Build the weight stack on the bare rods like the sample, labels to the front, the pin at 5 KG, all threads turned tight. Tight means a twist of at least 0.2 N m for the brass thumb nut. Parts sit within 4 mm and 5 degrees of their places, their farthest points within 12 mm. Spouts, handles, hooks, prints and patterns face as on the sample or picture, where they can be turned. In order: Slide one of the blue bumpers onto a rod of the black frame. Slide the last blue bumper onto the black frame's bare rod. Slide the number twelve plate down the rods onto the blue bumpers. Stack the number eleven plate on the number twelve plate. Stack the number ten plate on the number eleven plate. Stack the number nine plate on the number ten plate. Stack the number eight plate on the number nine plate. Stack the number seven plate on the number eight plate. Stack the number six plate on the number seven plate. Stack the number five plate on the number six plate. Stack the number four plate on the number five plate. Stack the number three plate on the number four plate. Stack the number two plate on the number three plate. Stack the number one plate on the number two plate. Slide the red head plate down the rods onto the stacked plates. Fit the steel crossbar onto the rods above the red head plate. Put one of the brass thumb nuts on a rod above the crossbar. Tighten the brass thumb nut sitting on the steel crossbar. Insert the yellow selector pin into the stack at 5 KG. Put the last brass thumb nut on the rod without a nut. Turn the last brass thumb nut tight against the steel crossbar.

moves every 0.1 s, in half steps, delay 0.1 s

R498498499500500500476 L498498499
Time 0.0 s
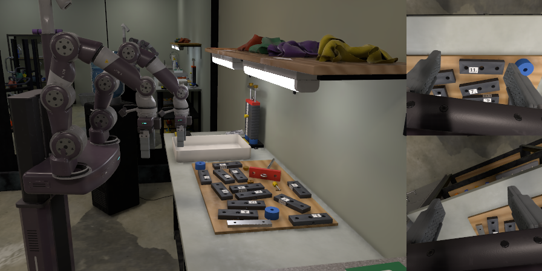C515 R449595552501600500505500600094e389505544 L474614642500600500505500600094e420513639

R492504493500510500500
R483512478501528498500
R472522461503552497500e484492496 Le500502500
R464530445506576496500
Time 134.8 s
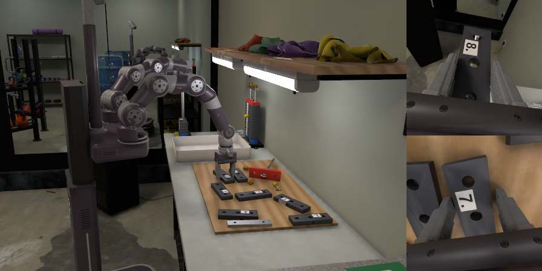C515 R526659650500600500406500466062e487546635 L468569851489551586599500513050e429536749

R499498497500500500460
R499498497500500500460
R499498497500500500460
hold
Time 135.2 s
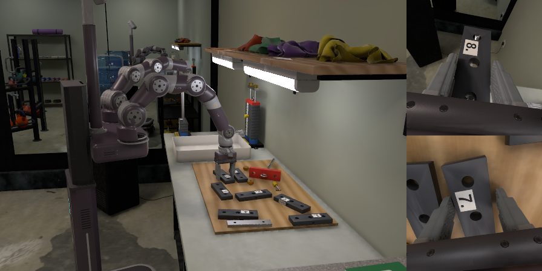C515 R526659650500600500406500466062e487546635 L468568851489551586599500512050e429536749

hold
R497500497500500500490
R497500497500498500490
R497500497500500500490
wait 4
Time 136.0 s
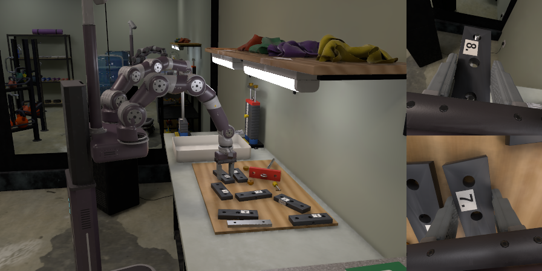C515 R526659650500600500406500466050e487546635 L468568851489551586599500512050e429536749

R499496497
R499476497
R499452497
R502436501
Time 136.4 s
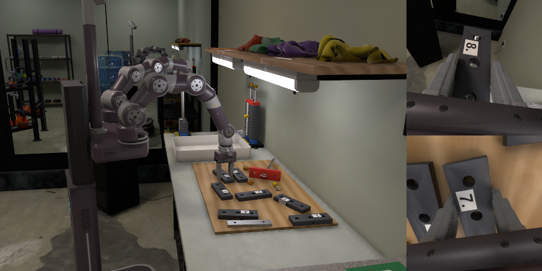C515 R526655650500600499406500466050e486543635 L469568851489550586599500513050e429536749

R498434499
R501456498
R501478498
L497492497
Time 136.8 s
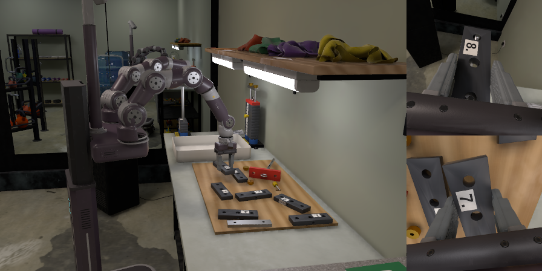C515 R526647650500600499406500466050e483537634 L468568851489550586599500512050e429536749

hold
hold
R497492497 L497494492
L497496492504500500500
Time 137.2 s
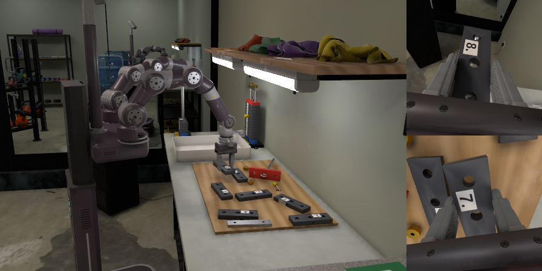C515 R526647650500600499406500466050e483537634 L468568851489550586599500512050e429535748

L497500492
L497500492
hold
L498494495502500501500
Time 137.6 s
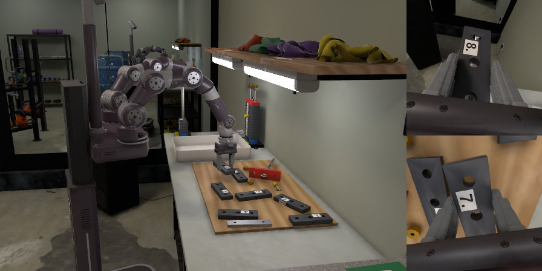C515 R526647650500600499406500466050e483537634 L468569851489549587599500512050e429536748

L497488497502500501500
hold
hold
hold
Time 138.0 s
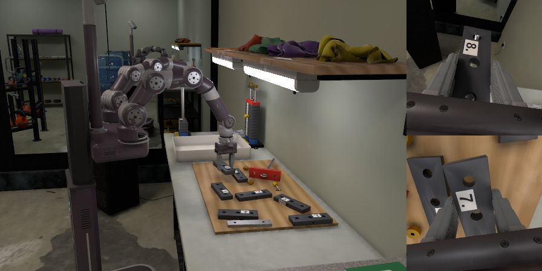C515 R526647650500600499406500466050e483537634 L468569851489549586599500512050e429535748

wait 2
L498492495
hold
R497492497 L498494495
L498496495
L498498495
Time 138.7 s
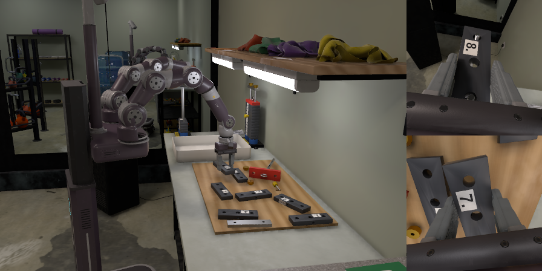C515 R526647650500600499406500466050e483537634 L468569851489549587599500512050e429535748

hold
hold
hold
L496514494
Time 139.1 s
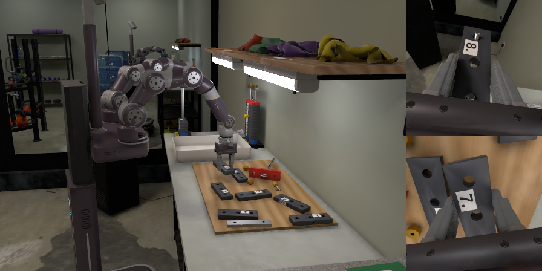C515 R526647650500600499406500466050e483537634 L468570851489549587599500512050e429536748

L498542495
L498580495
L500604496
L498624495
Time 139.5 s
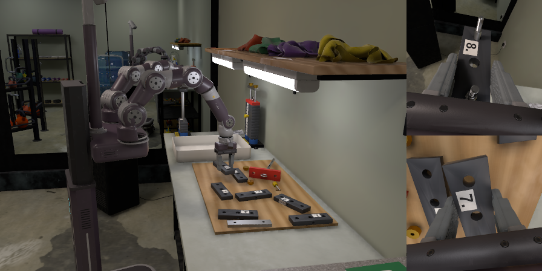C515 R526647650500600499406500466050e483537634 L469583851489548587599500512050e430543749

L500628494
L500630494
L501620492
L501596492
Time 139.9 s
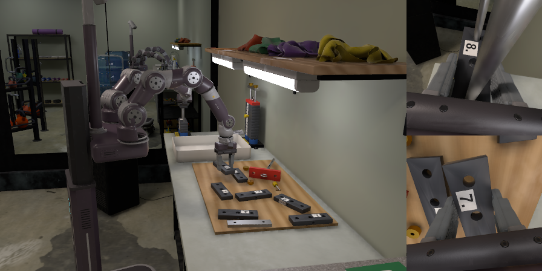C515 R526647650500600499406500466050e483537634 L469612851489549586599500513050e433560752

L500568494
L500542494
L501524492
L500508494
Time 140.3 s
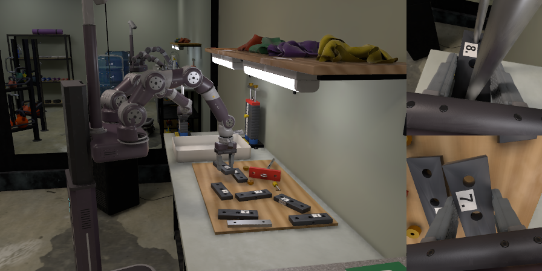C515 R526647650500600499406500466050e483537634 L469626851489548587599500513050e434569753

hold
L500498494
hold
L498494495502500501500
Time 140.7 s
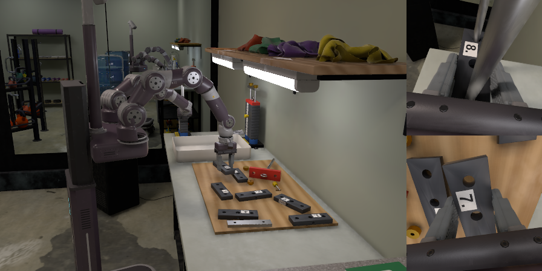C515 R526647650500600499406500466050e483537634 L469627851489548587599500513050e434570753

hold
L500492496500500500500
hold
L499494497498500499515
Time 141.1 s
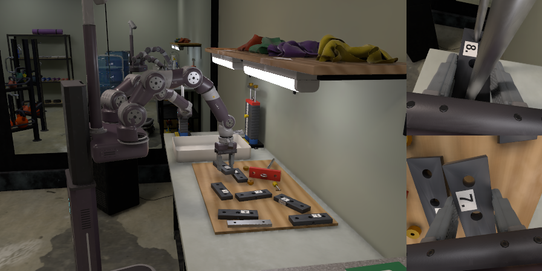C515 R526647650500600499406500466050e483537634 L469627851489547587599500513050e434570753

hold
L500498494498500499500
hold
L496500494
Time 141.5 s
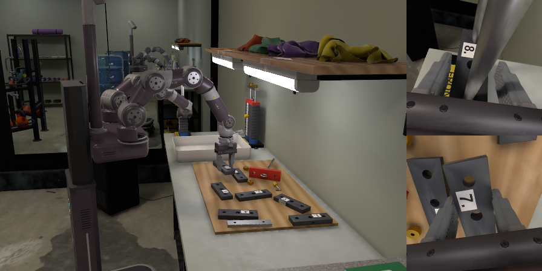C515 R526647650500600499406500466050e483537634 L470627851489548587599500513065e434570753

L497494480
R498490499 L501486455
L507476423
R498492499502498501500 L510468394500502500519
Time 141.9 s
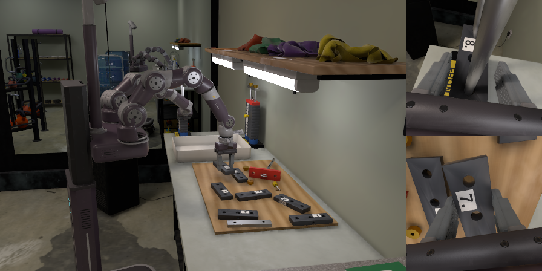C515 R526647650500600499406500466050e483537634 L470626847489548587599500513065e434566751

L513458380499510502500
L515448375499520502500
R498490499 L516446373497528501500
L517448371497534501500
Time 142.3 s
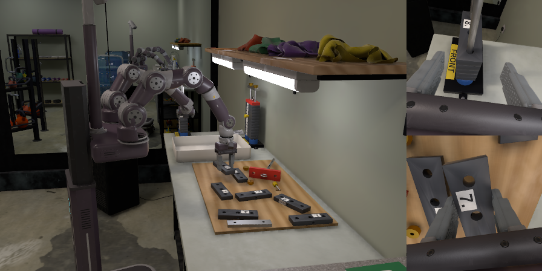C515 R526647650500600499406500465050e483537634 L474617819499548588600500502084e430546731

L518456369499536502500
L518464367499536502500
L518470367497536501500
R499492502 L517476365497536501500
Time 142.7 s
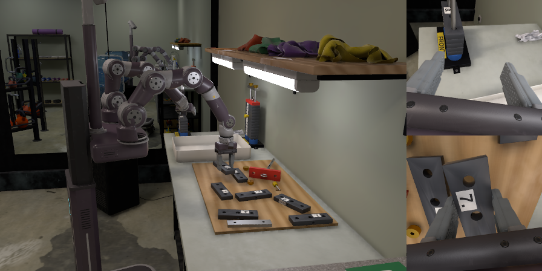C515 R526647650500600499406500465050e483538634 L479608792521548585597501475084e419534715

R499492502501498498500 L516480362498536499500
L514482361498536499500
R504486512502490501500 L512486361497536501500
R512478530502476501500 L511490358497534501500
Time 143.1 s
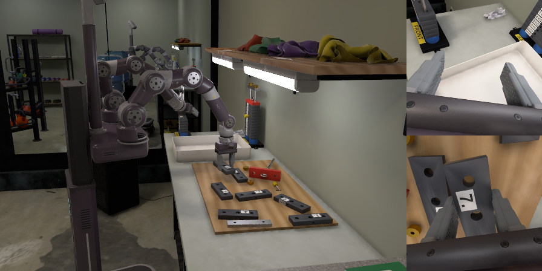C515 R526647650500600499407500464050e484538635 L483604762543549576587500451084e411525704

R516464558502452501500 L509494357497534501500
R512450584503428499500 L507498358500534500500
R493440598503410499500 L502500361498534499500
R468436601503402499500 L499504357497534501500
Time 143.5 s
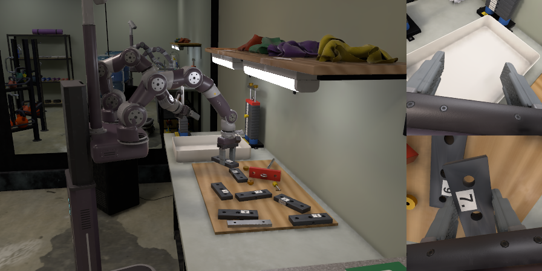C515 R529640664500600500430500429050e481537642 L485604732559549564573501432084e410519696

R443434594503400499500 L497506357497534501500
R427432581503400499500 L495512356497534501500
R414438558502406501500 L492516357497532501500
R407444538501414503500 L493524360497530501500
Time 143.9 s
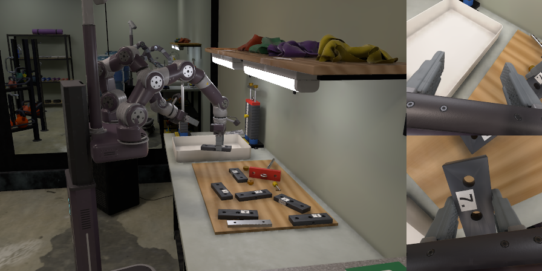C515 R516627683501600500497500400050e470528649 L485606702572550548555500416084e409519687

R418456517501436503500 L510536388497526501500
R440468504501458503500 L532550425497522501500
R468482498501480503500 L542548465498514499500
R488490497 L538538496
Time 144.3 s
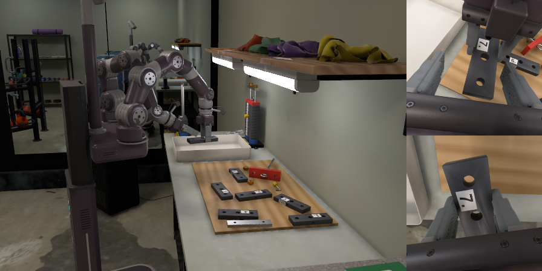C515 R502621686501600501537500407050e462522648 L488613683578551536542500409084e413524681

R496494499499500502500 L523522507
R496494499
hold
hold
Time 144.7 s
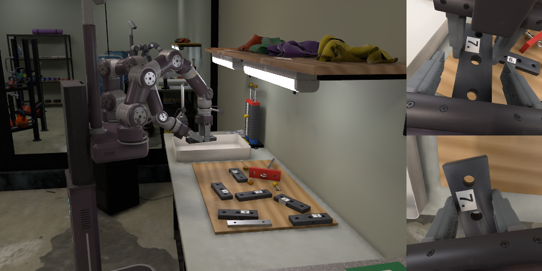C515 R501621686500600501540501408050e462521648 L494618683579551534539499408084e418529680

hold
hold
L501498498
R497492501
